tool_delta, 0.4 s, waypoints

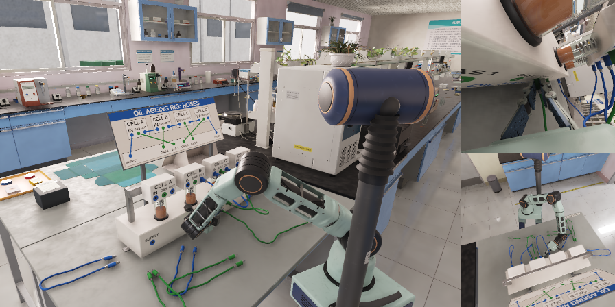R -46 677 1118, 26 31 91, 23 -94 25, 12. Base. Camera 727, 1 34 94, 100 -2 0

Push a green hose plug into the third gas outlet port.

R499500500500499500511 B499500500
